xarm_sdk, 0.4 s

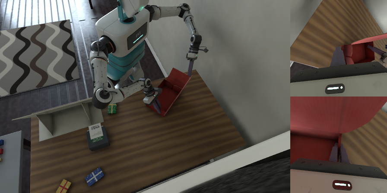R 478 -187 50, 55 0 -84, 0 -100 0, 9. L 506 170 117, 29 -51 -81, 0 -84 54, 0. Base. Camera 652 -671 1042, -28 44 -85, 81 58 3
right.set_servo_cartesian([478.2, -187.2, 50.0, 179.7, -33.1, 0.1])
right.set_gripper_position(60)
left.set_servo_cartesian([506.4, 169.7, 116.6, 146.5, -14.2, 9.3])
left.set_gripper_position(0)
base.move(0.0, 0.0, 0.0)

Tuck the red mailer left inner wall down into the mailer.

right.set_servo_cartesian([478.7, -186.2, 50.0, 180.0, -32.9, -0.2])
right.set_gripper_position(42)
left.set_servo_cartesian([502.3, 104.4, 144.0, 152.6, -24.8, 11.9])
